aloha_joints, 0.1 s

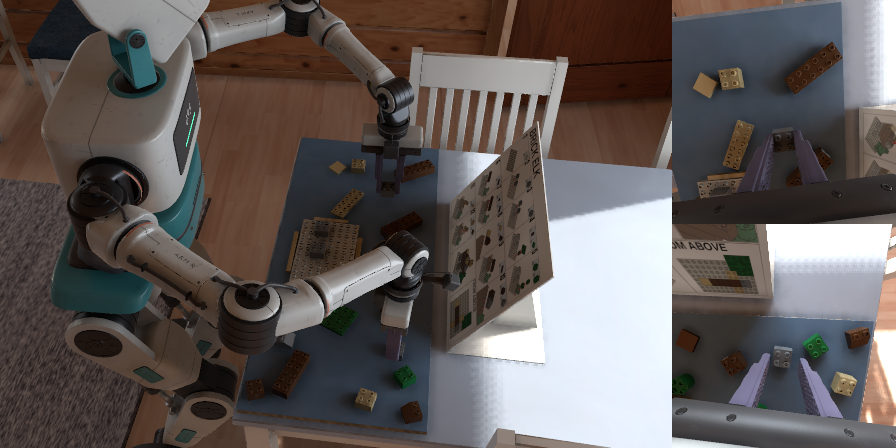R joints 88 39 -101 80 -89 78 -127, 536 -239 56, 0 0 -100, -20 -98 0, 46. L joints 89 32 -101 81 -89 78 -44, 531 180 64, 0 0 -100, 100 -5 0, 30. Torso joints 303. Base. Camera 438 -1028 1224, -1 68 -73, 100 3 1
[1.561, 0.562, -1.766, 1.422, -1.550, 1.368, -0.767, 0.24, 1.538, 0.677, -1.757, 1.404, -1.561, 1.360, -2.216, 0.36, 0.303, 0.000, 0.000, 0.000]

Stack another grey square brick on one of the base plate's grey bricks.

[1.580, 0.572, -1.767, 1.596, -1.568, 1.382, -0.616, 0.00, 1.538, 0.677, -1.757, 1.405, -1.561, 1.360, -2.216, 0.36, 0.303, 0.000, 0.000, 0.000]
